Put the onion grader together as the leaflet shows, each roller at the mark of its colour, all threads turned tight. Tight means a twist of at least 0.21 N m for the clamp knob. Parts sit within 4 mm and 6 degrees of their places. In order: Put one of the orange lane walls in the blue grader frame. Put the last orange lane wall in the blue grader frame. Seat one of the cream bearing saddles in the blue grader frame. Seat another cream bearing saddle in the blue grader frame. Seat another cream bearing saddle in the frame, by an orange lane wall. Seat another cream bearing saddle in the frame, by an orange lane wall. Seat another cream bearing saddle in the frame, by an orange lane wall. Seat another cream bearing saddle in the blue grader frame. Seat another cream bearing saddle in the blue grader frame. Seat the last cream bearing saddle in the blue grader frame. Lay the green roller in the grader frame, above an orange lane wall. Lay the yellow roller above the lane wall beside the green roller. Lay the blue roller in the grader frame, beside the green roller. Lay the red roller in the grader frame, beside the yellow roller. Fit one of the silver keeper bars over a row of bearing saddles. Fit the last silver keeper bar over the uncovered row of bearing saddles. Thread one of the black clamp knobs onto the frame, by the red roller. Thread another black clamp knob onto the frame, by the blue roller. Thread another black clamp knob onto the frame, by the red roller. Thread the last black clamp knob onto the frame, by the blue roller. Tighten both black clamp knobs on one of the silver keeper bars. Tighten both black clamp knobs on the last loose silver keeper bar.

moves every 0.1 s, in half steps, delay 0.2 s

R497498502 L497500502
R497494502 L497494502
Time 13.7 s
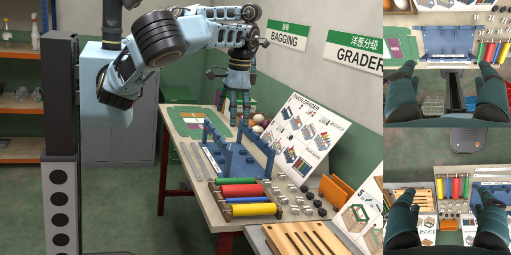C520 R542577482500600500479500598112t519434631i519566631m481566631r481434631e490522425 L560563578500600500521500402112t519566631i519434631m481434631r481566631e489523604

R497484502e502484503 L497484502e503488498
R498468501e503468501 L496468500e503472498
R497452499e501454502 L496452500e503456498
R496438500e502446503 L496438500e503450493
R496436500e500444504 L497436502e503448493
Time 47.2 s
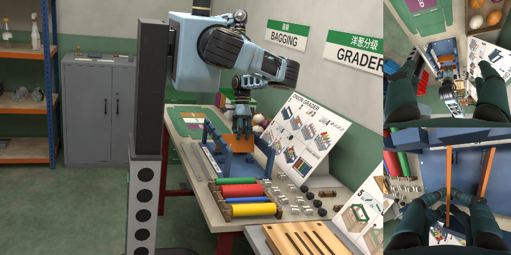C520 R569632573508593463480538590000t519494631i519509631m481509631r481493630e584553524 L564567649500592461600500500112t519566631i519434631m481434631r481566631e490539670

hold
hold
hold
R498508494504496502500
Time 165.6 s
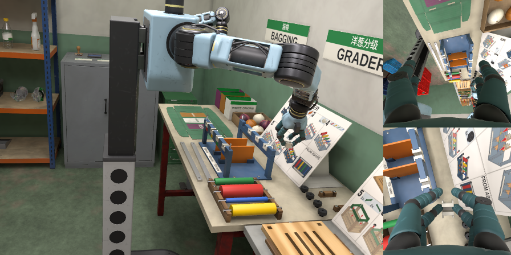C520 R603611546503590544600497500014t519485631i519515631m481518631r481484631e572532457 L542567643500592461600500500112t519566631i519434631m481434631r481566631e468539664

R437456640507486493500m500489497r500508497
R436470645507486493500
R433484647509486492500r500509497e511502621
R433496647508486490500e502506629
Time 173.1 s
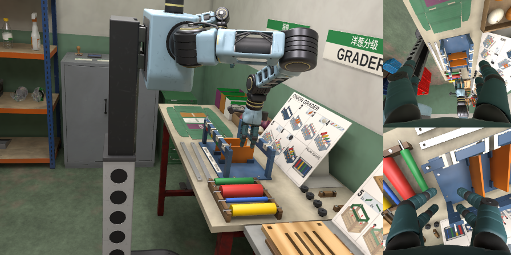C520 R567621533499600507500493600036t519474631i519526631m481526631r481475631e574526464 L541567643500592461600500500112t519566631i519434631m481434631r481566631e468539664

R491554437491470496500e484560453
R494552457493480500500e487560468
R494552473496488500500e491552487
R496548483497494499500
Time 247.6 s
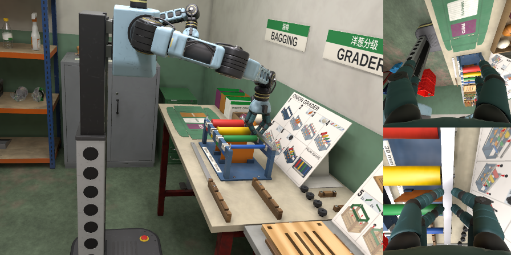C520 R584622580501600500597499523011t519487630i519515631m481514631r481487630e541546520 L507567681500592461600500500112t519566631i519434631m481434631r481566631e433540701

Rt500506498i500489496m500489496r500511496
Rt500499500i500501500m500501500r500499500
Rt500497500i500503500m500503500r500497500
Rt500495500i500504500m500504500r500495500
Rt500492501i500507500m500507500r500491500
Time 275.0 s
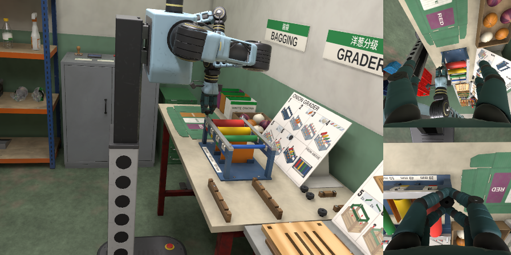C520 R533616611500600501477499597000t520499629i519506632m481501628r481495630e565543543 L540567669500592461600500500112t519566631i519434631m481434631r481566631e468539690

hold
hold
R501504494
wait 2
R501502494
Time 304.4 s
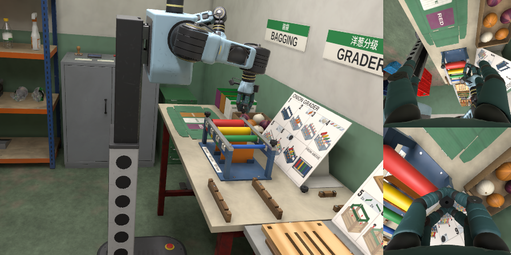C520 R575613620500600500552500585000t520497630i519504631m481503630r481497630e563545545 L541567669500592461600500500112t519566631i519434631m481434631r481566631e467540690

R502518499
R501516497
R499510498
hold
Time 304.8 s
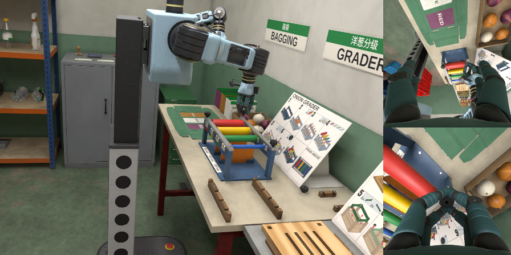C520 R576616620500600500552500585000t520497630i519504631m481503630r481497630e563547546 L541567669500592461600500500112t519566631i519434631m481434631r481566631e467540690

R498502497
hold
hold
hold
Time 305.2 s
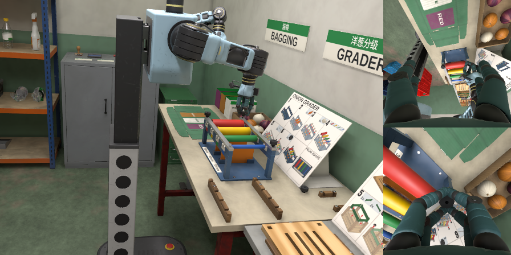C520 R576617621500600500552500585000t520497630i519504631m481503630r481497630e562547546 L541567669500592461600500500112t519566631i519434631m481434631r481566631e467540690

R498506497
R498510497
R498510497
hold
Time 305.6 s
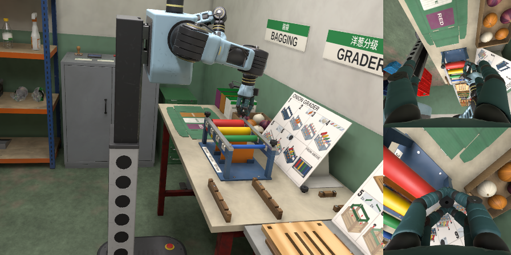C520 R575618621500600500552500585000t520497630i519504631m481503630r481498630e562548546 L541567669500592461600500500112t519566631i519434631m481434631r481566631e467540690

R500502496
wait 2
R500502496500538500500
R500502496500576500500e498498504
R500502496501604502500
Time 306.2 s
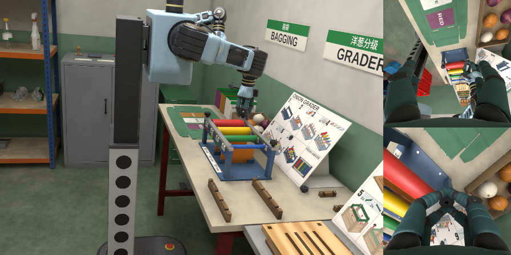C520 R575618621500600500556500583000t520497630i519504631m481503630r481498630e562548546 L540567669500592461600500500112t519566631i519434631m481434631r481566631e467540690

R501502497500614500500
R499502498500618500500
R499502498500620500500
R499502498500622500500e495502503
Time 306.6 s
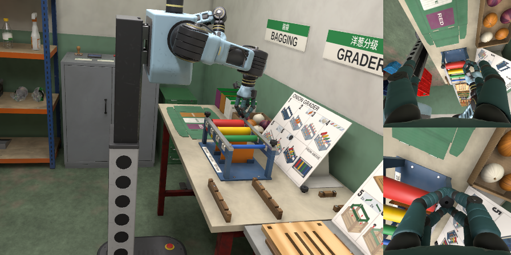C520 R576618620500600500590500544000t520496630i519504631m481503630r481498630e562548546 L540567669500592461600500500112t519566631i519434631m481434631r481566631e468540690

R499502498500622500500
R499502498500620500500
R499502498500614500500
R499502498500582500500
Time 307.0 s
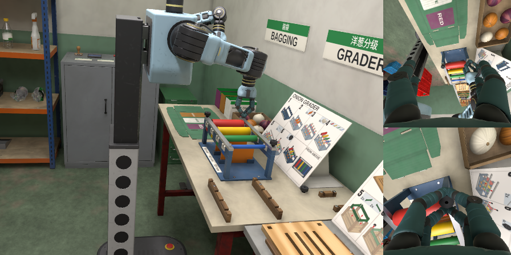C520 R575618620500600500598500478000t520496630i519504631m481503630r481498630e562549546 L540567669500592461600500500112t519566631i519434631m481434631r481566631e467540690

R499502498500548500500
hold
hold
hold
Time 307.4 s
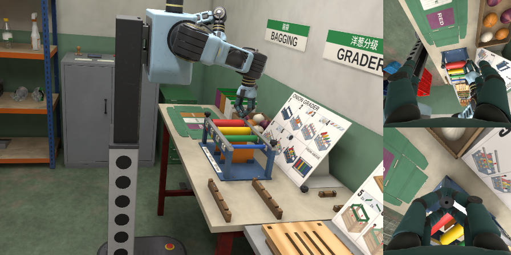C520 R575618620500600500579500439000t520496630i519503631m481503630r481498630e561550546 L540567669500592461600500500112t519566631i519434631m481434631r481566631e467540690

hold
R499498498500500500500
hold
hold
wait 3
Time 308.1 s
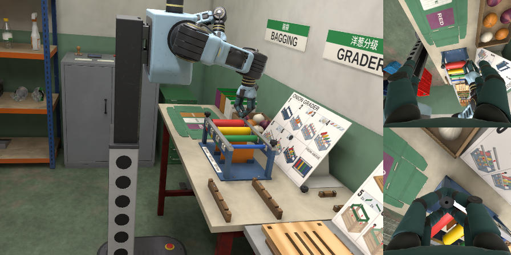C520 R575618620500600500578500438000t520496629i519503631m481503630r481498630e562550546 L541567669500592461600500500112t519566631i519434631m481434631r481566631e467540690

Rt498510494i500482489m500484490
Rm500485490r500516490
Rt499508495i500484490m500486491r500514491
Rt499501497i500493494m500495495r500505495
Rt499488500i500510499m500510500r500489500
Rt499480502i500520501m500520502r500479502
Rt499480502i500522502m500522502r500477502
R498498497t499489502i500517502m500516502r500481502
Rt500497500i500506500m500506500r500493500
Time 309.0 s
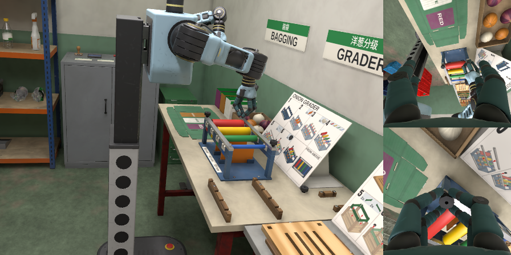C520 R575618620500600500578500438027t519477631i519521631m481521631r481479631e562550546 L541567669500592461600500500112t519566631i519434631m481434631r481566631e467540690

Rt500502500i500501500m500500501r500501500
R498498497i500497500m500498500
Rt500502500m500498500
Rm500498500r500502500
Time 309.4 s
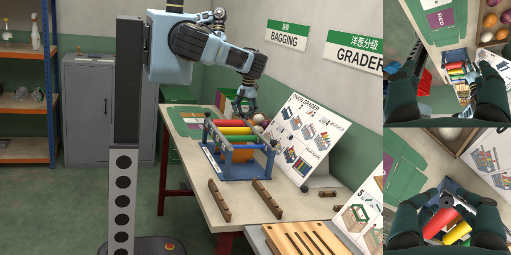C520 R575618620500600500578500438029t519477631i519523631m481523631r481477631e562550546 L541567669500592461600500500112t519566631i519434631m481434631r481566631e467540690

Rt500501500m500498500r500502500
Rt500501500i500499500
Ri500499500
Rt500501500m500499500r500501500
Ri500499500m500499500r500501500
Ri500499500
hold
R498492497
R499470498
R501446497
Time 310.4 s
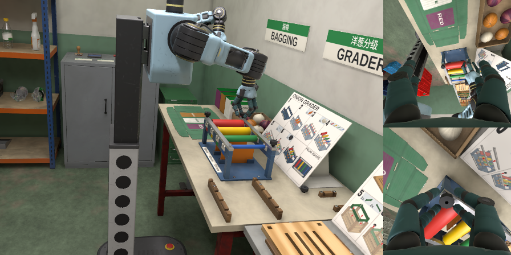C520 R575618620500600500578500438025t519479631i519520631m481520631r481480631e562550546 L541567669500592461600500500112t519566631i519434631m481434631r481566631e467540690

R499432498
R498436497
R498456497
hold
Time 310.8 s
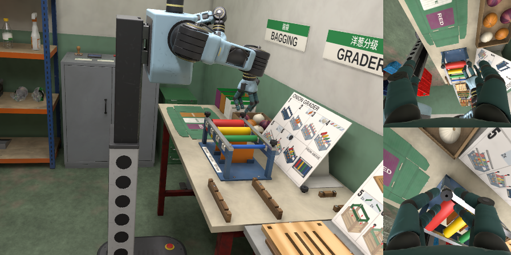C520 R576608621500600500578500438025t519479631i519520631m481520631r481480631e563546545 L541567669500592461600500500112t519566631i519434631m481434631r481566631e467540690

hold
R498496497
hold
hold
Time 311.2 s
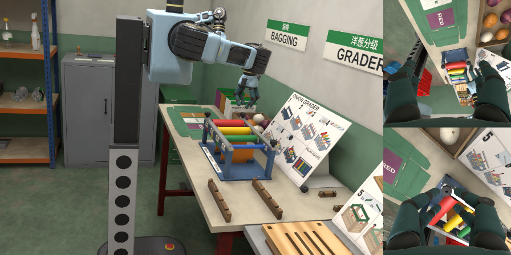C520 R576606620500600500578500438025t519479631i519520631m481520631r481480631e564545545 L541567669500592461600500500112t519566631i519434631m481434631r481566631e467540690

B499495500
B496482500
B493467500
B491458500
B491458500
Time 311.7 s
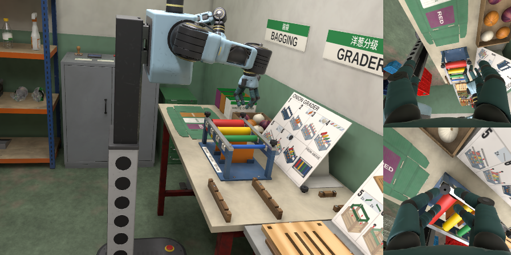C520 R575606615500600499578499438025t519479631i519520631m481520631r481480631e564545537 L540568664500592460600500500112t519566631i519434631m481434631r481566631e467540682

B493468500
B496485500
hold
hold
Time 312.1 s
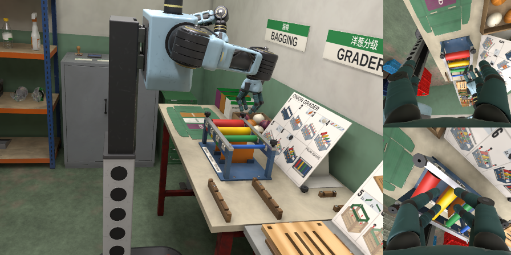C520 R575605596500600501578501438025t519479631i519520631m481520631r481480631e563545523 L541566645500592462600500500112t519566631i519434631m481434631r481566631e467540668

hold
R501498490502500499500
hold
hold
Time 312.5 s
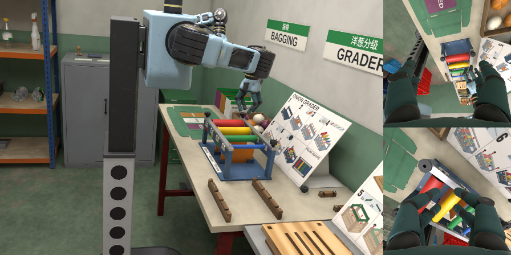C520 R575606601500600499578500438025t519479631i519520631m481520631r481480631e564545524 L540568650500592460600500500112t519566631i519434631m481434631r481566631e467540669

R497498499
hold
hold
hold
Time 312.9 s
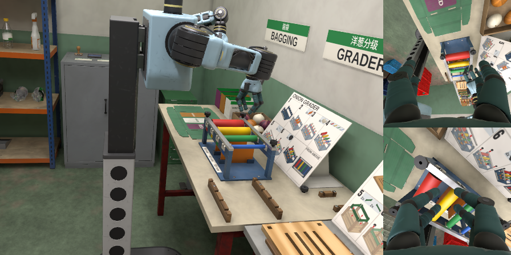C520 R575606600500600500578500438025t519479631i519520631m481520631r481480631e563545524 L540567648500592461600500500112t519566631i519434631m481434631r481566631e467540669

hold
R507482481500498500500
R516468466500494500500
R537462436500488500500
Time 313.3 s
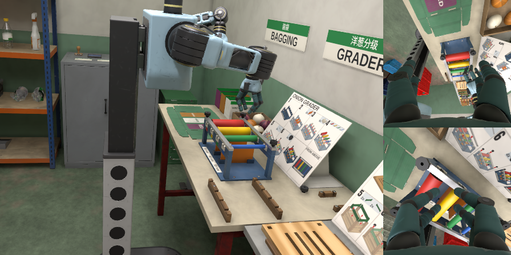C520 R576605599500600500579500438025t519479631i519520631m481520631r481480631e564544523 L540567648500592461600500500112t519566631i519434631m481434631r481566631e467540669

R556464405500482500500
R571474381500476500500
R580484366500472500500e541490382
R583496359498472501500e531490381
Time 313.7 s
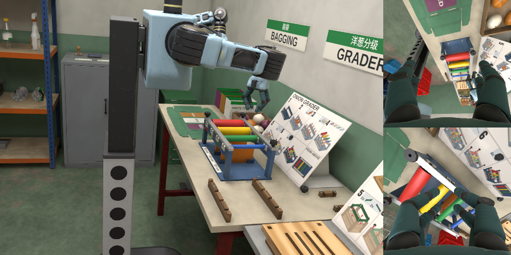C520 R584600587501600501584500445024t519479631i519520631m481520631r481480631e571543510 L540567649500592461600500500112t519566631i519434631m481434631r481566631e467540669

R583506359498472501500
R582518360498472501500
R583528362498472501500
R581540363498472501500
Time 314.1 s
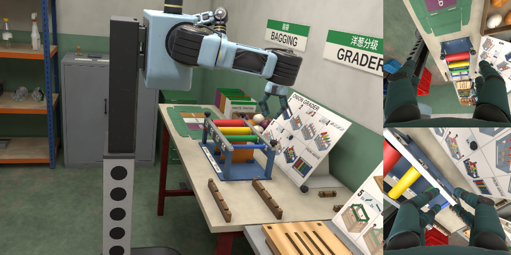C520 R599601561500600501592500461024t519479631i519520631m481520631r481480631e575542490 L540567648500592461600500500112t519566631i519434631m481434631r481566631e467540669

R579550364500474500500e491510415
R576564371499474498500
R572576376499476498500
R565592390499478498500
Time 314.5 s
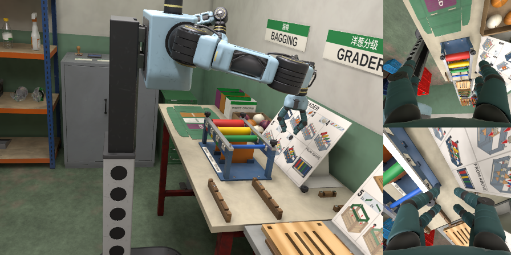C520 R611608542500600501597500474024t519479631i519520631m481520631r481480631e574544475 L540567648500592461600500500112t519566631i519434631m481434631r481566631e467540669

R556604402499482498500
R543606425499486498500
R529600446499490498500
R516588466
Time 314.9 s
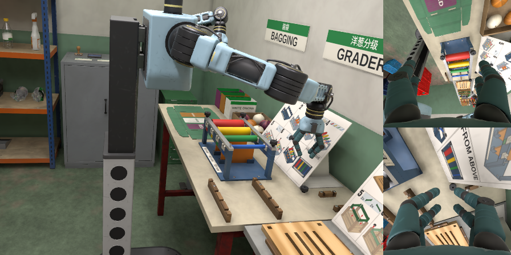C520 R621624525500600500599500485024t519479631i519520631m481520631r481480631e571550470 L540567648500592461600500500112t519566631i519434631m481434631r481566631e467540669

R507576481500496500500
R502562492
R501554497
R499548498e496518524
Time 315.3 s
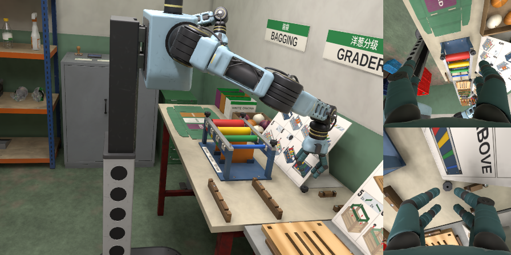C520 R623638521499600500599501488024t519479631i519520631m481520631r481480631e570556473 L540567648500592461600500500112t519566631i519434631m481434631r481566631e467540669

R499542498e498514523
R497530499
hold
hold
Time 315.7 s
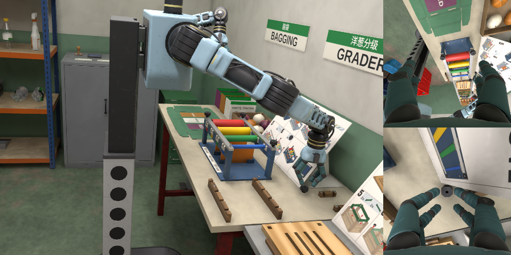C520 R624645521499600500599501488024t519479631i519520631m481520631r481480631e570559476 L540567648500592461600500500112t519566631i519434631m481434631r481566631e467540669

hold
R498498497
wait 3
R500510500
R498524501500498500500
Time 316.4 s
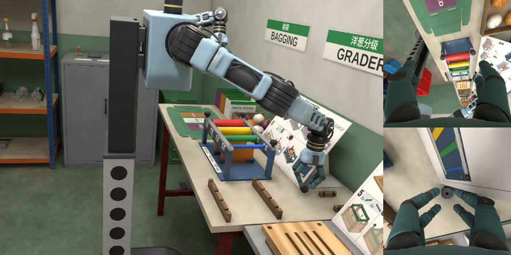C520 R623646521500600500599500488024t519479631i519520631m481520631r481480631e569559476 L540567648500592461600500500112t519566631i519434631m481434631r481566631e467540669

R498532501
R497532499
R497522499
R499512498501500497500
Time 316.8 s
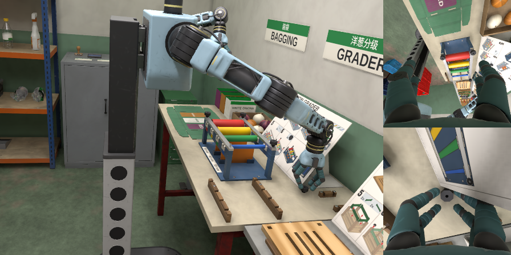C520 R624650521499600500599501489024t519479631i519520631m481520631r481480631e569562480 L540567648500592461600500500112t519566631i519434631m481434631r481566631e467540669

hold
hold
hold
R497498495t500504500i500495500m500495500r500505500
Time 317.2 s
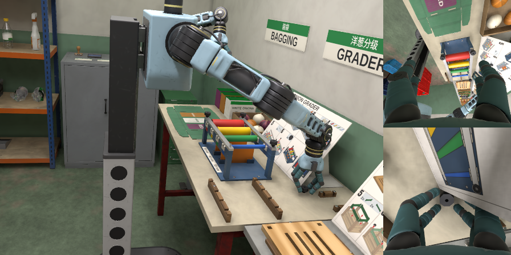C520 R624652522500600500599500489024t519479631i519520631m481520631r481480631e569562480 L540567648500592461600500500112t519566631i519434631m481434631r481566631e467540669

R496498493
R495498492t500504500i500495500m500495500
R495498492t500504500i500495500m500495500r500505500
R495498492t500504500i500495500m500495500r500505500
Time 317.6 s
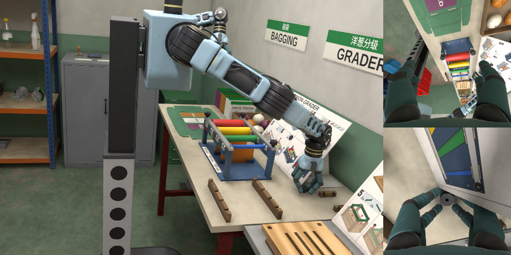C520 R623652521500600500599500489016t519484631i519516631m481516631r481484631e568562479 L540567648500592461600500500112t519566631i519434631m481434631r481566631e467540669

R496500493t500504500i500495500m500495500
R494500494t500504500i500495500m500495500r500505500
Rt500504500i500495500m500495500r500505500
Rt500504500i500495500m500495500
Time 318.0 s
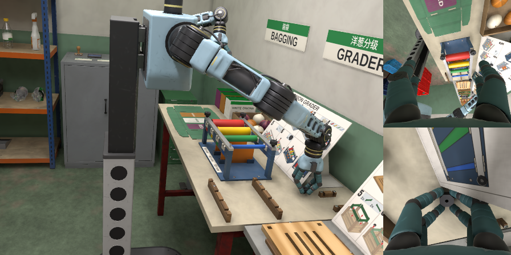C520 R623652520500600500599500489007t519488631i519511631m481511631r481489631e568562478 L540567648500592461600500500112t519566631i519434631m481434631r481566631e467540669

Rt500501499i500496498m500496498r500503498
Rt500506497i500489495m500489495r500510495
Rt500510495i500483491m500483491r500516492
R499498498t500511495i500483491m500483491r500517492
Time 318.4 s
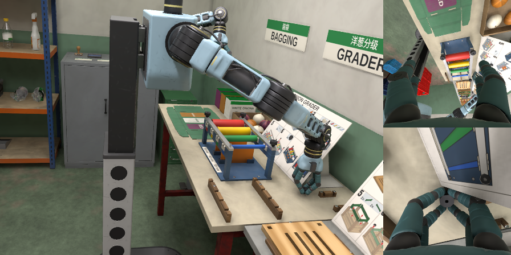C520 R623652520500600500599500489001t519490630i519507631m481507631r481492630e568562478 L540567648500592461600500500112t519566631i519434631m481434631r481566631e467540669

Ri500485492r500516492
R499498498r500516492
Rt499507497
R499488498m500487493
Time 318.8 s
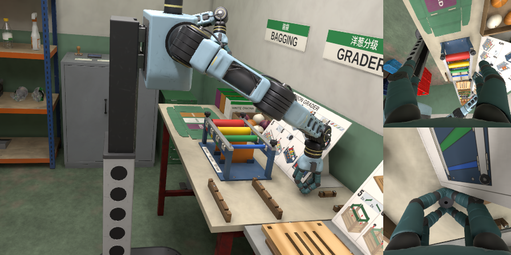C520 R623652520500600500599500489000t520495628i519502628m481503629r481495629e568562478 L540567648500592461600500500112t519566631i519434631m481434631r481566631e467540669

R499472498i500487493
R496448498500498500500
R492428498
R479404501500492500500
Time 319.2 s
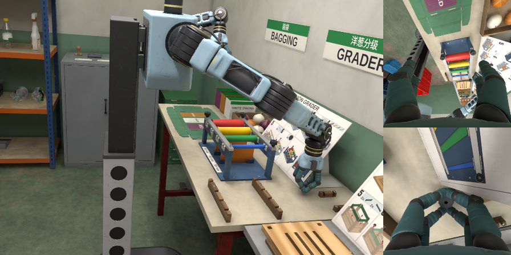C520 R623648520500600500599500489000t519495628i519502628m481502629r481495629e569560476 L540567649500592461600500500112t519566631i519434631m481434631r481566631e467540669

R460382504501484502500e506442439
R434368509501474502500e502434432
R407366514499464503500
R383378518499454503500
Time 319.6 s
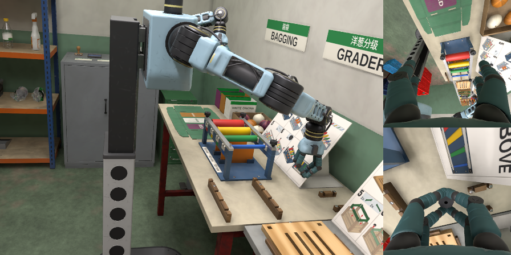C520 R618631521501600500600499497000t519495628i519502628m481502629r481495629e569552465 L540567648500592461600500500112t519566631i519434631m481434631r481566631e467540669

R364394521499446503500
R349414523499440503500
R338434525499436503500
R332454527499432503500e495484484
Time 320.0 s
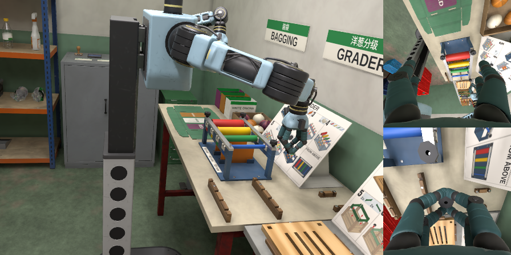C520 R597612525501600501597499525000t519495628i519502628m481502629r481495629e567544455 L540567648500592461600500500112t519566631i519434631m481434631r481566631e467540669

R329472526499430503500e502490503
R334490526499432503500
R344510524499438503500
R373526520499450503500
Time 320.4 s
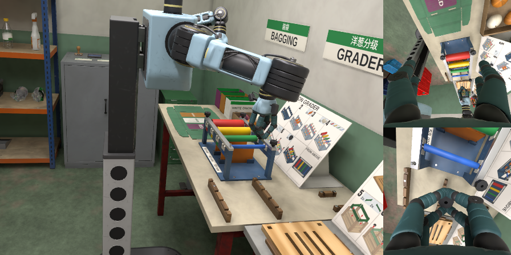C520 R570606530501600500580499559000t519495628i519502628m481502629r481495629e566542454 L540567648500592461600500500112t519566631i519434631m481434631r481566631e467540669

R412538511499466503500
R449536506499480503500
R475526502
R487514499
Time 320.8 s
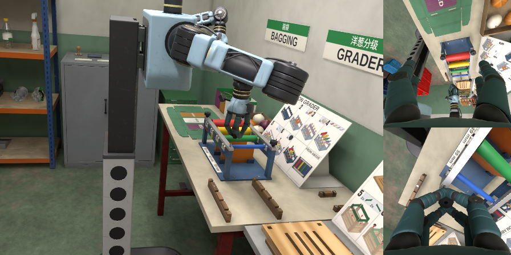C520 R553612533500600500564500577000t519495628i519502628m481502629r481495629e568547458 L540567649500592461600500500112t519566631i519434631m481434631r481566631e467540669

R493506497501498502500
R496502498
hold
hold
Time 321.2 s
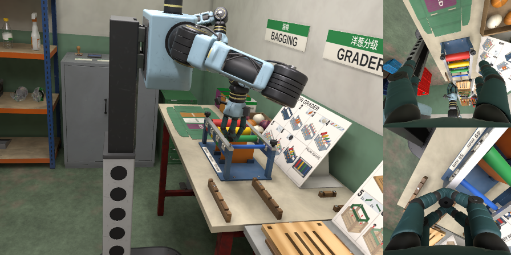C520 R552613533500600500563500578000t519495628i519502628m481502629r481495629e568548459 L540567648500592461600500500112t519566631i519434631m481434631r481566631e467540669

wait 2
R501508497
R502516499
R502520499
R500518500
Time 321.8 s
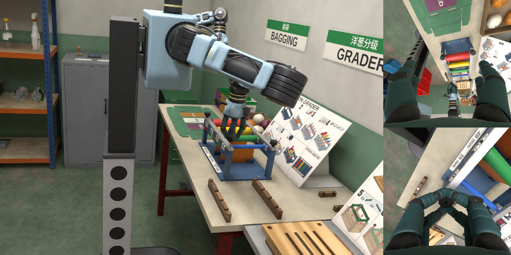C520 R552615533499600500563501578000t519495628i519502628m481502629r481495629e568548459 L540567648500592461600500500112t519566631i519434631m481434631r481566631e467540669

R499512498
hold
hold
hold
